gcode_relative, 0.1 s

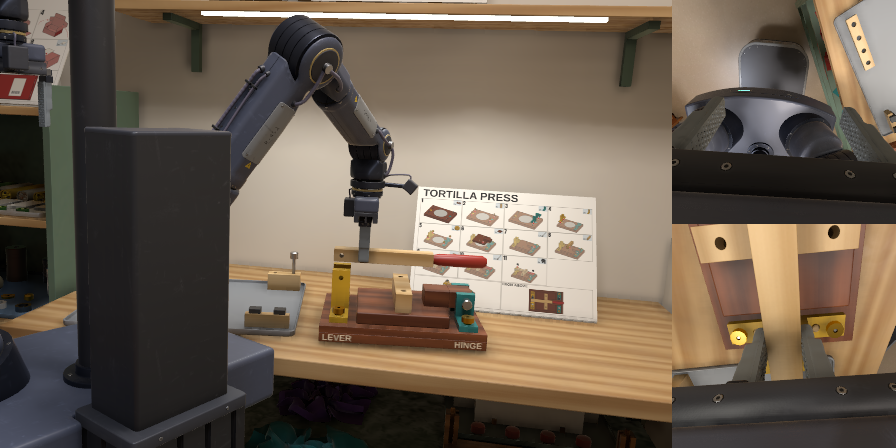R -34 -596 156, 1 0 -100, -57 82 0, 29. L 303 -53 404, 0 0 -100, 0 -100 0, 110. Base. Camera -739 433 436, 59 -78 -17, -79 -61 4

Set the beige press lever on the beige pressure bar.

T1 G91 G1 X0.0 Y0.0 Z0.0 A0.0 B0.0 C0.0 S0.3
T2 G91 G1 X0.4 Y-0.1 Z-0.1
